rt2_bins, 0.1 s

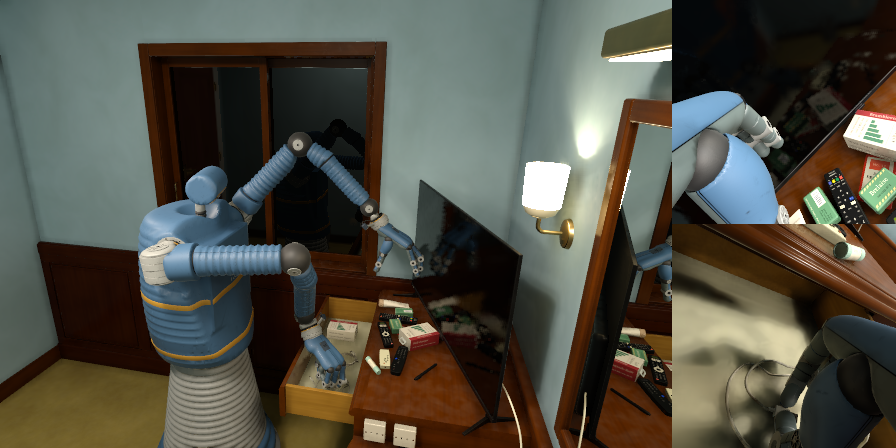R 552 -24 13, -5 -6 -100, 86 -50 -2, 0, tips 30 57 176, 33 91 178, 11 72 101, -19 69 90. L 781 343 401, 0 0 -100, -100 0 0, 154, tips 26 17 196, 37 -167 198, 7 -168 200, -22 -169 194. Camera 879 -1448 1195, -20 93 -31, 98 21 1

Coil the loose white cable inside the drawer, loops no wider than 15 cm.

0 128 128 127 128 128 128 255 128 127 128 128 128 128 128 128 128 128 128 128 128 128 128 128 128 128 0 128 128 128 128 128 128 128 128 128 128 128 128
